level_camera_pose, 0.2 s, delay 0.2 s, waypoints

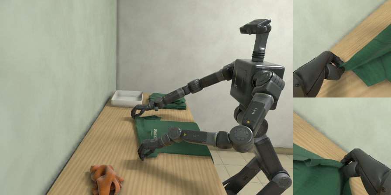R -64 645 1583, -49 87 -1, -87 -49 -2, 0, tips 9 53 118, 20 53 125, 2 60 128, -12 51 122, -28 52 109. L 19 649 1040, -30 95 4, 95 30 -11, 0, tips 16 -50 120, 21 -60 126, 4 -57 124, -12 -52 122, -27 -54 109. Base. Camera 678, 1 29 96, 100 -5 0
R484661646451587499413451498000t500500500i500500500m500500500r500500500l500500500 L505662510470595504595530489000t500500500i500500500m500500500r500500500l500500500 B500500500

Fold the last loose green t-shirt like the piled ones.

R483662646450587499413450498006t506482506i501505501m502497498r500507499l500507500 L503663510470595504595530489005t499515504i500503499m500500501r500494500l500494500
